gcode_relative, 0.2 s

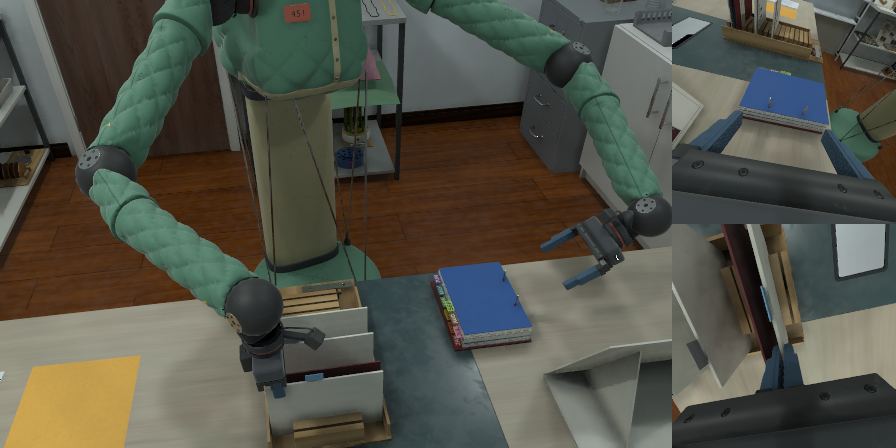R 934 -380 148, 2 8 -100, 97 -25 0, 3. L 857 282 127, -23 -81 -54, -96 27 0, 110. Base. Camera 1575 -504 1012, -74 28 -62, 38 92 -3

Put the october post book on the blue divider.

T1 G91 G1 X-0.3 Y0.0 Z8.8 A0.0 B0.0 C0.0 S0.0
